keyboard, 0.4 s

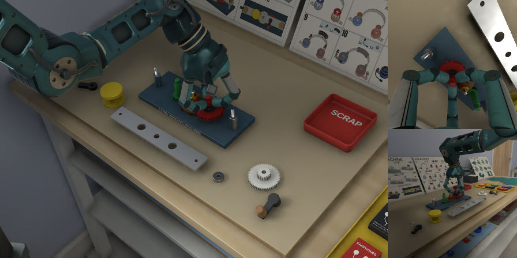R -47 835 860, 1 100 0, -93 1 37, 14, tips 0 -16 136, 13 8 137, -13 7 137. Base. Camera 894, -7 72 69, 100 9 0

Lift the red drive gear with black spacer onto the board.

> x14 thumb 0 2 -3 index -5 -3 -5 middle 5 -3 -5
